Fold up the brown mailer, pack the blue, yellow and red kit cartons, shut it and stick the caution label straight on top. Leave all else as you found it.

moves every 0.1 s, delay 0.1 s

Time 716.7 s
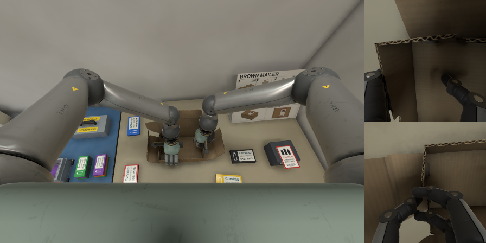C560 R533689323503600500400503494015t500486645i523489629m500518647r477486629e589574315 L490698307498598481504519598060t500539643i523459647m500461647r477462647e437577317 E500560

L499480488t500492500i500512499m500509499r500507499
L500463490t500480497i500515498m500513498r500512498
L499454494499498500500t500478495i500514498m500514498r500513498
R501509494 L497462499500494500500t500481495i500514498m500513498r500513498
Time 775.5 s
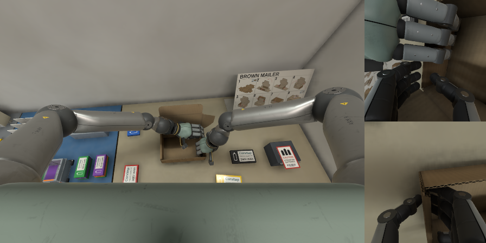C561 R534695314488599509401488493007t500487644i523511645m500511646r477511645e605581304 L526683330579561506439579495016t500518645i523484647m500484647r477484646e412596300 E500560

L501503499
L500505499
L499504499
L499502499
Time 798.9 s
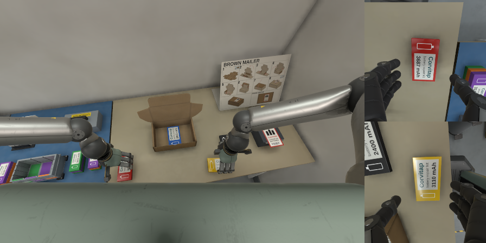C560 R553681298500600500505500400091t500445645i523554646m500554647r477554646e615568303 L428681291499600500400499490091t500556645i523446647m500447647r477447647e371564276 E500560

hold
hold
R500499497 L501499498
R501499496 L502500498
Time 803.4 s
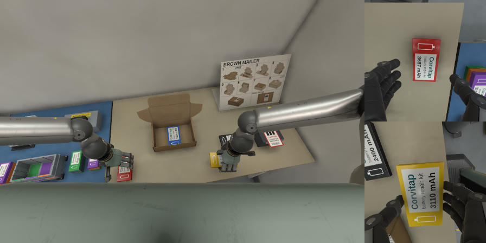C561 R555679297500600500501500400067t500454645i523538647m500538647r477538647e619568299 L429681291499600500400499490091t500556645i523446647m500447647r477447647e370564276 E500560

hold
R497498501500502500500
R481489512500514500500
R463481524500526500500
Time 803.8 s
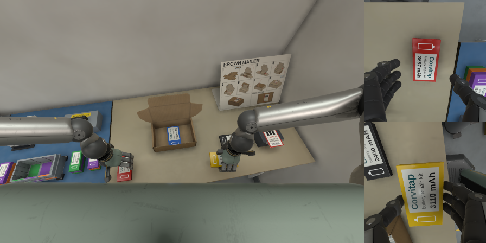C561 R555679297500600500500500400067t500454645i523538647m500538647r477538647e618568300 L429681291499600500400499490091t500556645i523446647m500447647r477447647e370564276 E500560

R453482531500532499500
R449487532500533499500
R449493531500533500500
R450497531500534500500e451504519
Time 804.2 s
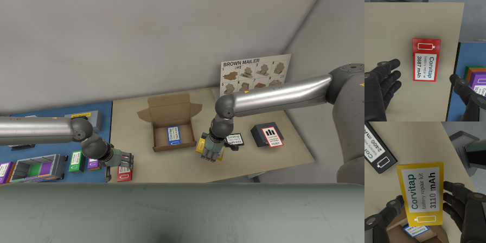C561 R536672309500600500457500410067t500454645i523538647m500538647r477538647e601568310 L429681291499600500400499490091t500556645i523446647m500447647r477447647e371564276 E500560

R451499532500534500500
R449500532501534500500e447502513
R450502531501533500500e445499510 L501499499
R450503532501533500500e446502505
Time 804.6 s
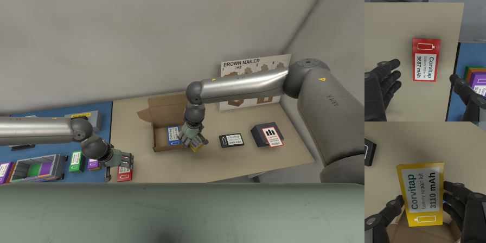C561 R514672324501600500418500442067t500454645i523538647m500538647r477538647e579570317 L429681290499600500400499490091t500556645i523446647m500447647r477447647e371564276 E500560

R458506528500528501500
R467512521500522501500
R483526511501513500500
R496537503
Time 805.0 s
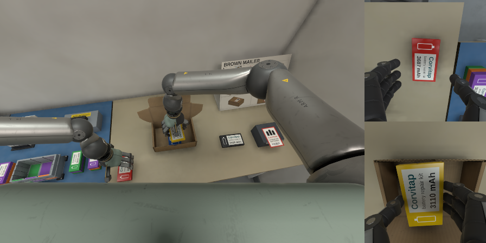C561 R495675336500600499402500482067t500454645i523538647m500538647r477538647e558573318 L429681290499600500400499490091t500556645i523446647m500447647r477447647e371564276 E500560

R502537499
R502530499
R501522499
R501515499
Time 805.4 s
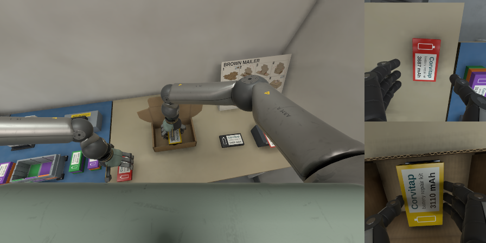C561 R493691338501600500401501485067t500454645i523538647m500538647r477538647e552582314 L429680290499600500400499490091t500556645i523446647m500447647r477447647e371564276 E500560

R501507499
hold
hold
hold
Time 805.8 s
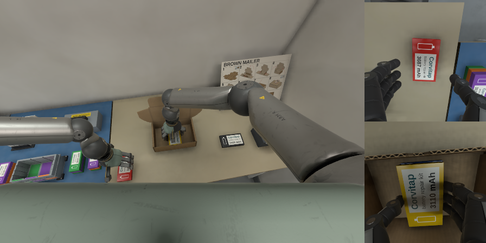C561 R493695338501600500401501485067t500454645i523538647m500538647r477538647e551584313 L429681290499600500400499490091t500556645i523446647m500447647r477447647e371564276 E500560

hold
hold
R501498498
hold
R502499499
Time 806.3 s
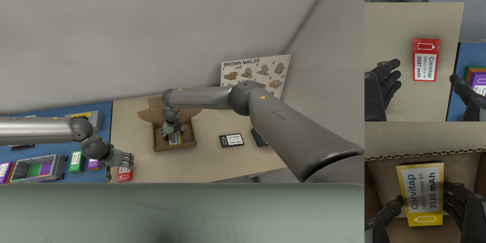C561 R493695337501600501401501485067t500454645i523538647m500538647r477538647e551584313 L429681290499600500400499490091t500556645i523446647m500447647r477447647e371564276 E500560

hold
hold
Rt500505500i500498500m500498500r500498500 L501514498500499500500
Rt500501500i500499500m500499500r500499500 L501528498500498499500
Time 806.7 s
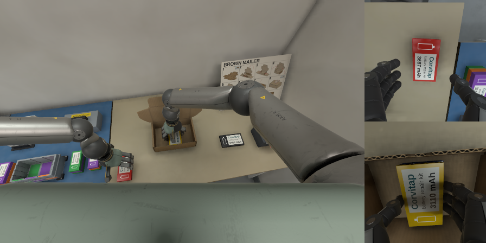C561 R494695338501600501401501485067t500454645i523539647m500539647r477538647e551584313 L429683290499600500401499489091t500556645i523446647m500447647r477447647e372566276 E500560

Rt500499500i500501500m500501500r500501500 L501532498
R501496499t500499500 L501528499e506519501
R501487499t500499500i500501500m500501500r500501500 L501521499
R502477498500500501500t500499500i500502500m500502500r500502500 L501514499
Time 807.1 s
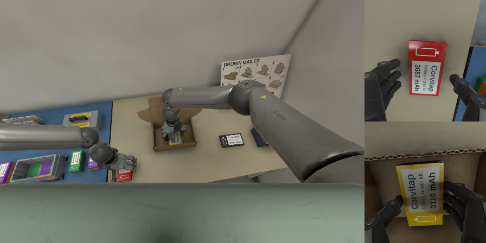C561 R494694337501600501401501485070t500452645i523540647m500540647r477539647e551584313 L429695290500600500401500488091t500556645i523446647m500447647r477447647e374572277 E500560

R504463496t500495500i500505500m500505500r500505500 L501507499
R509454495t500491500i500511500m500511500r500511500
R525463490499500500500t500490500i500513500m500513500r500513500
R541479484499501500500t500494500
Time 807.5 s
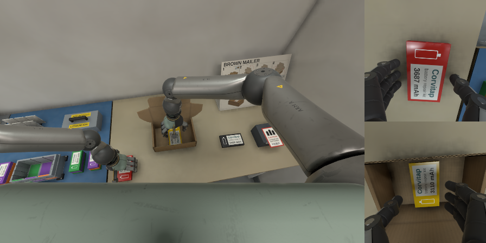C561 R496678336499600501401500485083t500446645i523547647m500547647r477546647e559577317 L429698290500600500401500488091t500556645i523446647m500447647r477447647e375574277 E500560

R552487481499502500500t500498500e550484501
R556489479500503500500t500501500e553482497
R559491478500503500500e555487491
R557494478499503500500t500501500
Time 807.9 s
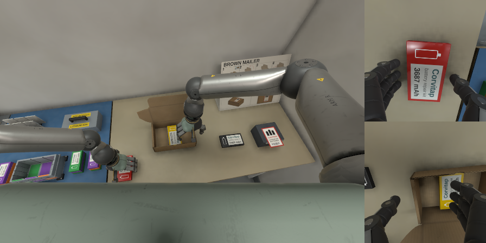C561 R519672327499600500401499489092t500444645i523554647m500554647r477554647e581570317 L429698290500600500401500488091t500556645i523446647m500447647r477447647e374574277 E500560

R557496479
R557497479500502499500
R557498478500503499500
R558498478500503500500e550490467
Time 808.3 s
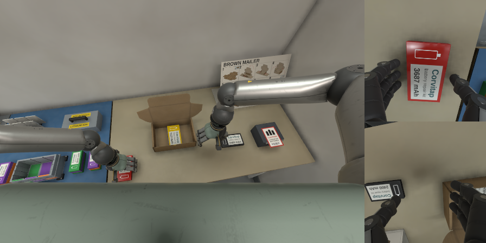C561 R543670318500600500400500492092t500444645i523554647m500554647r477554647e606567308 L429698290500600500401500488091t500556645i523446647m500447647r477447647e374574277 E500560

R558497479500502500500
R556496479499502500500
R557495478499503500500
R556494479500503500500
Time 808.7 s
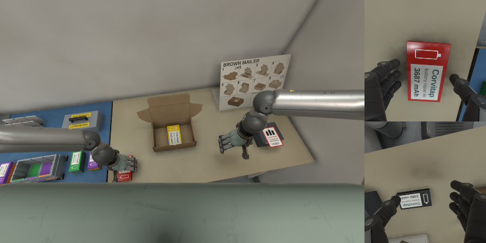C561 R568669309499600500400499496092t500444645i523554647m500554647r477554647e628563291 L429698290500600500401500488091t500556645i523446647m500447647r477447647e374574277 E500560

R557493479500503499500
R553493480
R532495487500501500500
R511498495
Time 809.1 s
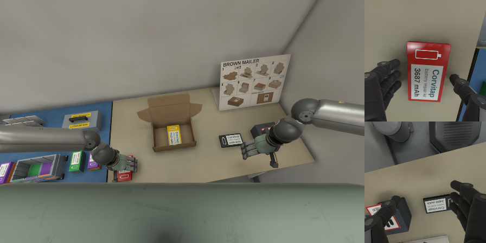C560 R592667301500600500400500500092t500444645i523554647m500554647r477554647e643559267 L428698290500600500401500488091t500556645i523446647m500447647r477447647e374574278 E500560

hold
hold
hold
hold
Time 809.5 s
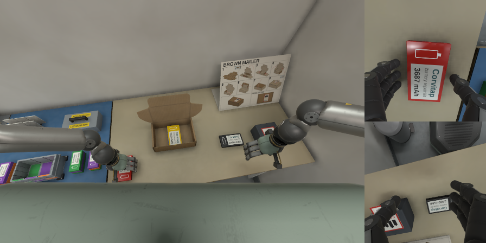C561 R593667300499600500400499500092t500444645i523554647m500554647r477554647e645558263 L429698290500600500401500488091t500556645i523446647m500447647r477447647e374574277 E500560

hold
R500499498
hold
hold
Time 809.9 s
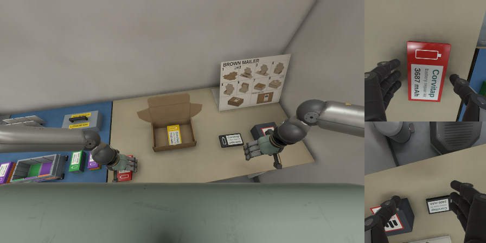C560 R592667300499600500400499500092t500444645i523554647m500554647r477554647e645558264 L429698290500600500401500488091t500556645i523446647m500447647r477447647e374574278 E500560

L499502499t500498500i500502500m500501500r500501500
L499504499t500495500i500505500m500504500r500504500
L500504498t500491500i500508500m500508500r500507500
L500502499t500489500i500510500m500510500r500510500
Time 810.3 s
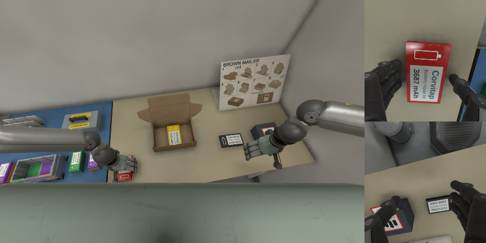C561 R592667300499600500400499500092t500444645i523554647m500554647r477554647e645558264 L428699290500600500401500488087t500553645i523449647m500449647r477448647e374575278 E500560

Lt500491500i500511500m500511500r500511500
Lt500493500i500512500m500511500r500511500
Lt500507500i500510500m500511500r500511500
Lt500503500i500499500m500499500r500498500
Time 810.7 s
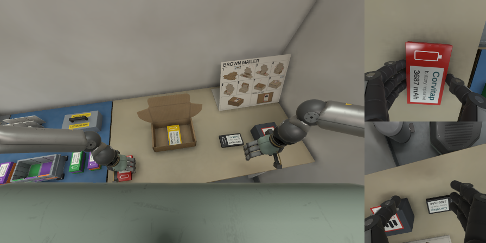C561 R592667300499600500400499500092t500444645i523554647m500554647r477554647e645558264 L428700290500600500401500488069t500546645i523460647m500460647r477460647e374575278 E500560

Lt500497500i500499500m500498500r500498500
Lt500491500r500499500
L500498499t500493500i500502500m500501500
L500496499t500491499i500507499m500506499r500506499
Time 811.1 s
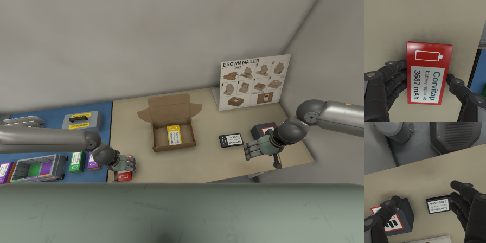C561 R592667300499600500400499500092t500444645i523554647m500554647r477554647e645558264 L428699290500600500401500488070t500546645i523459647m500459647r477459647e374575278 E500560

L500490499i500508499m500507499
L500483499i500508499r500507499
L500472499t500492499
L500463500r500505500
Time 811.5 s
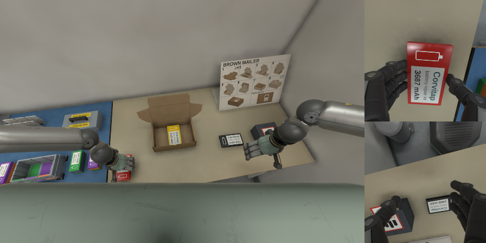C561 R592667300499600500400499500092t500444645i523554647m500554647r477554647e645558264 L428694290500600500401500488067t500546645i523461646m500461647r477461647e373573277 E500560

L500461499t500491500
L499466499
L499480499
L500494499
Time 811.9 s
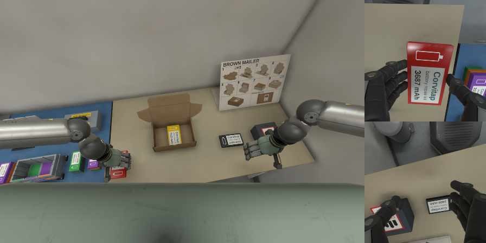C561 R592667300499600500400499500092t500444645i523554647m500554647r477554647e645558264 L428679290500600501401500488067t500546645i523462646m500461647r477461647e369566272 E500560

hold
hold
L500499499
hold
L511493506
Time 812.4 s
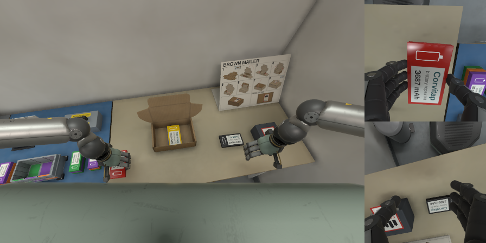C561 R592667300499600500400499500092t500444645i523554647m500554647r477554647e645558264 L428678290500600500401500488067t500546645i523462646m500461647r477461647e369565272 E500560

L529483520e521497537
L543480530
L549483534
L550489533499499500500
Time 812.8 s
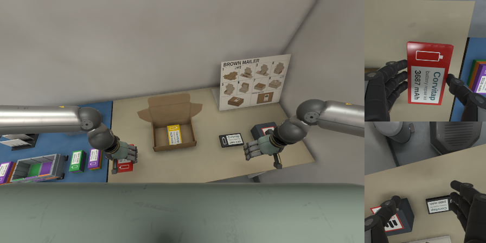C560 R593666301500600500400500500092t500444645i523554647m500554647r477554647e645558264 L439673298500600500401500488067t500546645i523462646m500461647r477462647e377564286 E500560

L549494532
L549498532500499500500
L549499533501499500500e551503534
L549500533e550501529
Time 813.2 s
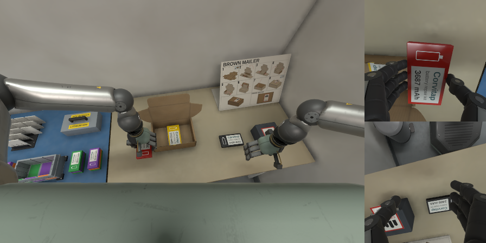C561 R592666300499600500400499500092t500444645i523554647m500554647r477554647e645558263 L461670313500600499401500487067t500546645i523462646m500461647r477462647e396566304 E500560

R499500499 L549500534e551503524
L549502533500499500500e551506519
L546505531e552505515
L535513523
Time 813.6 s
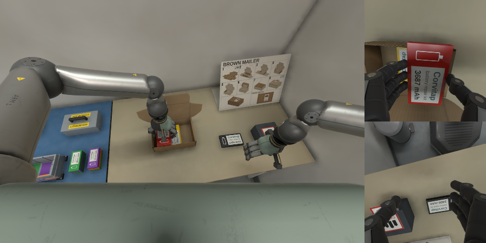C561 R592666300499600500400499500092t500444645i523554647m500554647r477554647e644558263 L482671329499600499401499486067t500546645i523462646m500461647r477462647e419568315 E500560

L518523512
L503530503
L498531499
L497527498
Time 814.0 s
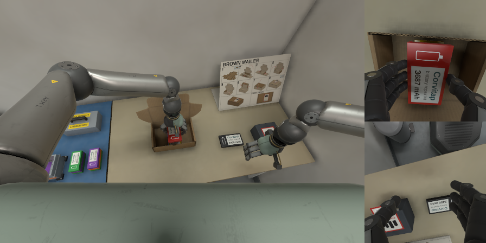C561 R592667300499600500400499500092t500444645i523554647m500554647r477554647e644558263 L492680336499600499401499486067t500546645i523462646m500461647r477462647e431573316 E500560

L499520499
L500511499
hold
hold
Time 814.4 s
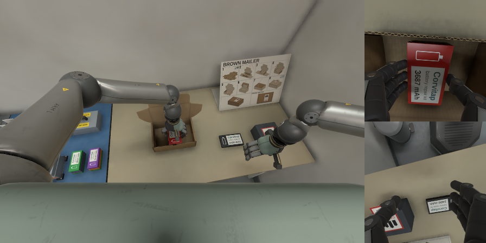C561 R592667300499600500400499500092t500444645i523554647m500554647r477554647e644558263 L492690335499600500401499486067t500546645i523462646m500461647r477462647e434579315 E500560

hold
hold
hold
L499499500
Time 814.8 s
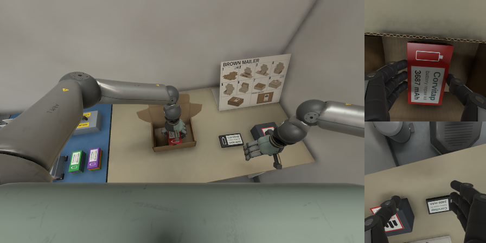C561 R592666300499600500400499500092t500444645i523554647m500554647r477554647e644558263 L492690335500600500401499486067t500546645i523462646m500461647r477462647e433579315 E500560

L498499500
hold
hold
hold
R490491521500488501500t500503500i500497500m500497500r500497500 Lt500495500i500503500m500502500r500502500
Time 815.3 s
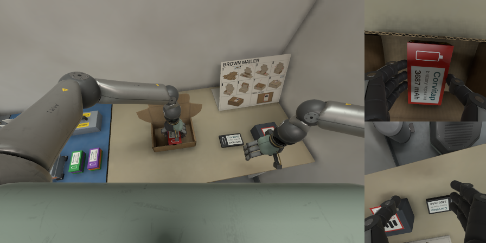C561 R592667300499600500400499500092t500444645i523554647m500554647r477554647e644558263 L492690336500600500401499486067t500546645i523462646m500461647r477462647e433579315 E500560

R480484543500476502500t500507500i500494500m500494500r500494500 Lt500499500i500501500m500501500r500501500
R474481551499472503500t500510500i500490500m500491500r500491500 Lt500501500i500499500m500499500r500499500
R472482550499471503500t500510500i500489500m500489500r500489500 L499499500i500499500m500499500
R470481549500471503500t500508500i500488500m500489500r500489500e474491542 L499494499t500501500i500499500m500498500r500498500
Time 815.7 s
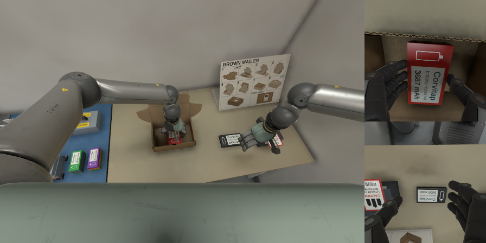C561 R585661315496600498404496472082t500449645i523549647m500549647r477549647e639557276 L492690336499600500401499486069t500548645i523461647m500461647r477461647e433579315 E500560

R470481546501472503500t500506500i500488500m500488500r500489500e471489541 L499486497t500501500i500498500
R469482544501474503500t500505500i500488500m500488500r500488500 L499471496500499499500t500505500i500495500m500495500r500495500
R470483541501477503500t500506500i500488500m500488500r500488500 L499461494t500507500i500490500m500491500r500490500e489478505
R479488526501485502500t500508500i500489500m500489500r500488500 L499470497t500505500
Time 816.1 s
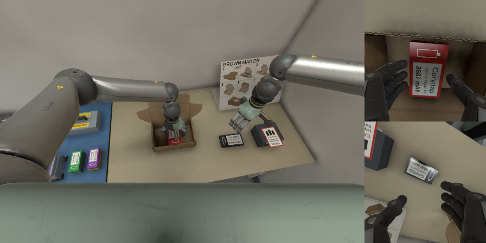C561 R572654336493600496425492435061t500457645i523535647m500535647r477536647e627553293 L492683335500600500401500485073t500549645i523459647m500459647r477459647e431576315 E500560

R493496508t500510500i500495500m500494500r500495500 L499490497500500500500t500501500m500494500
Rt500512500i500496500m500495500r500495500 L499499498i500498500
Rt500508500i500499500m500499500r500499500 Lt500498500
Rt500503499i500496499m500496499r500496499
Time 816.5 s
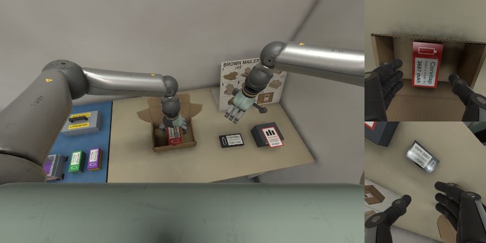C561 R568651343492600496435491425042t500466645i523526647m500526647r477526647e622552298 L492676334501600500401501485085t500553645i523450647m500451647r477450647e429571316 E500560

Rt500501500i500499500m500499500r500499500
R497497507500497500500t500504500 L488490498500504500500t500495500i500503500m500503500r500503500
R496493520501490501500t500503500i500499500m500499500r500499500 L470473496500512499500t500492500i500507500m500507500r500506500
R491489526501485502500t500507498i500497499m500497499r500497499 L458460495500519498500t500489500i500510500m500510500r500509500
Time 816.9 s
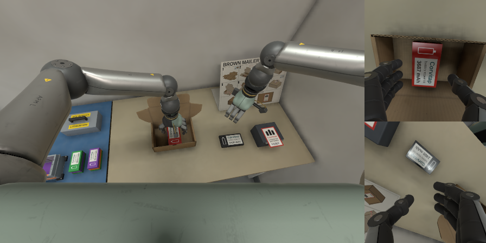C561 R567651345491600496436491424036t500470645i523524647m500524647r477524647e620552299 L490675334500600500401500487083t500551645i523451647m500450647r477450647e427570316 E500560

R483489524501483502500t500502500i500500499m500500499r500500499 L454457494500522497500t500491500i500511500m500511500r500511500
R477490519501483503500i500501500m500501500r500501500 L454455495501525497500t500493500i500512500m500512500r500511500
R473492513502484503500t500500501 L455455497501527497500t500495500i500512500m500512500r500512500e455465480
R471494510502485502500 L459456499501529497500t500493500i500512500m500512500r500512500
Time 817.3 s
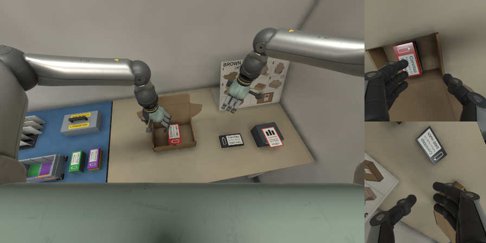C561 R561647355489599494457490410031t500474645i523523646m500523646r477523646e613549305 L472656332505600500402504520061t500541645i523462647m500462647r477461647e405557310 E500560

R470495508501486502500 L464459501501532497500t500491500i500506500m500506500r500511500
R469495507501485502500e473495515 L471468506502533497500t500489500i500505500m500505500r500506500
R468495506502484503500e475495513 L480477512503534497500t500498500i500501500m500501500r500501500
R467495506502484503500e475497513 L488486518503534496500t500496499i500505499m500505499r500503499
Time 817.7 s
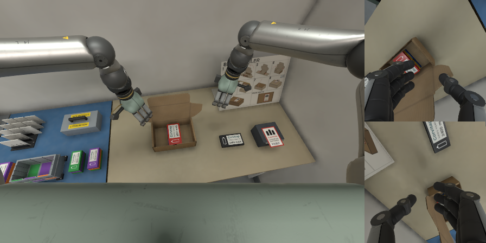C561 R548644360487599493479491403032t500474645i523524646m500524646r477524646e602547312 L456638333510599499422508563043t500533645i523472647m500472647r477474647e389544299 E500560

R468496505502485503500e475498512 L494493523503533496500t500498500i500502500m500502500r500502500
R469497503502485503500e475498510 L498504528504533496500t500495500i500502500m500502500
R468496502502485503500 L503515533505532496500t500495500m500501500r500501500
R475497500502488502500 L504518527504525497500t500498500i500501500r500502500
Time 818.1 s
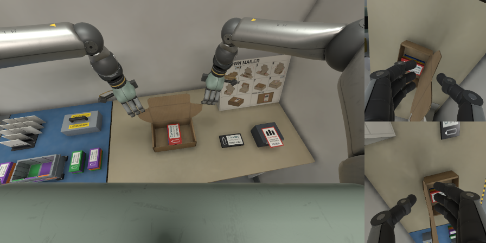C561 R534643363484598493503493400032t500474645i523524646m500524646r477524646e592547316 L453636343516599498463508593037t500530645i523475647m500475647r477476647e389542299 E500560

R489499499501494501500 L503508512503511499500t500496499i500503499m500503499r500503499
Lt500499500i500501500m500501500r500501500
L501498497501500500500t500499500r500499500
hold
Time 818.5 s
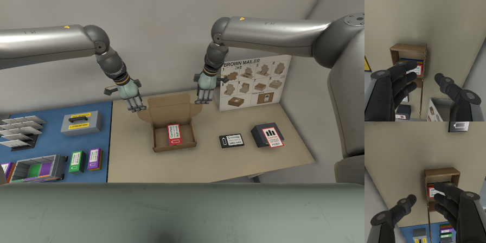C561 R527643363484598492515495401032t500474645i523524646m500524646r477524646e587546317 L454641350518598497485505599032t500526645i523477646m500477646r477478646e393543302 E500560

Li500499500m500499500
hold
hold
R501499500 L502500499
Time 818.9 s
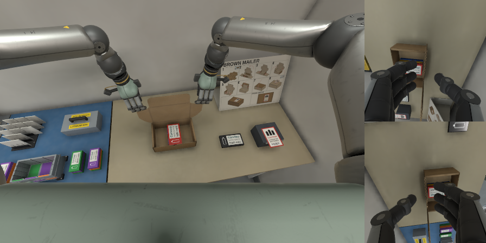C561 R527643363483598492514495401032t500474645i523524646m500524646r477524646e587546318 L453641350518598498485505599032t500526645i523476646m500476646r477476647e392544302 E500560

R501499499
hold
hold
hold
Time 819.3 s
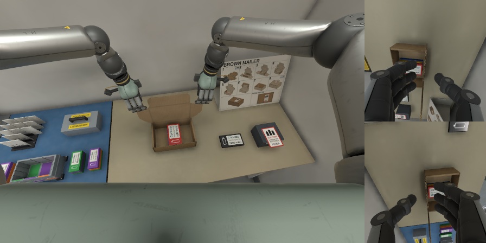C561 R527643363483598492514495401032t500474645i523524646m500524646r477524646e587546317 L454641350518598498485505599033t500526645i523476646m500476646r477476647e392544302 E500560

R499514498t500504500i500497500m500497500r500497500 L499514498t500497500i500503500m500503500r500504500
R498529497t500506500i500496500m500495500r500495500 L497529497500501500500t500495500i500505500m500505500r500505500
R497533496i500496500 L497532495r500505500
R498528495500501500500t500506500i500496500m500495500r500495500 L498527495500499500500t500496500i500505500m500505500r500505500
